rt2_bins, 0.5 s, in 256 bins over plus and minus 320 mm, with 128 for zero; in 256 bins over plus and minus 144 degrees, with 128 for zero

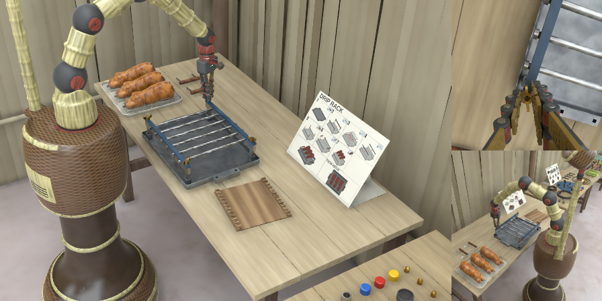R 643 -145 143, -1 -5 -100, -100 -1 1, 16. Base. Camera -1038 -1673 1462, 62 53 -58, 65 -76 0

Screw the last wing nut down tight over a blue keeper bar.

0 128 128 123 128 128 122 237 128 128 128
